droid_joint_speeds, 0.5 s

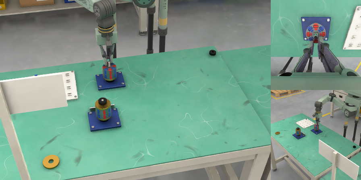R joints 101 102 -77 124 -73 93 26, 531 -228 105, 0 0 -100, -1 -100 0, 12. Torso joints 619. Base. Camera 1831 -388 1088, -73 16 -67, 21 98 0

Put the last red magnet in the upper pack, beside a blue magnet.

[0.00, 0.00, 0.00, 0.00, 0.00, 0.00, -0.02, 0.81, 0.000, 0.000, 0.000, 0.000]
